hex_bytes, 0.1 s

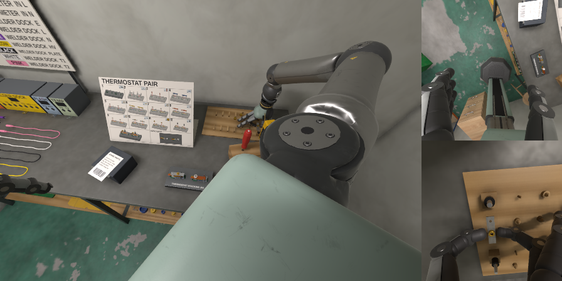R 251 670 613, -4 100 1, -99 -4 14, 16, tips 0 -18 129, 23 103 129, 0 16 130, -23 102 130. L -336 277 55, 0 100 0, 62 0 79, 126, tips 0 76 145, 23 -74 147, 0 -74 147, -23 -74 147. Base. Head -52 52. Camera 679, 0 79 61, 100 0 0

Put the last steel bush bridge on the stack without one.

806805801800800800E298008197F98008008008007EB7FF800800800800800800800800800000800800800800800800800800800800800800800800800800800
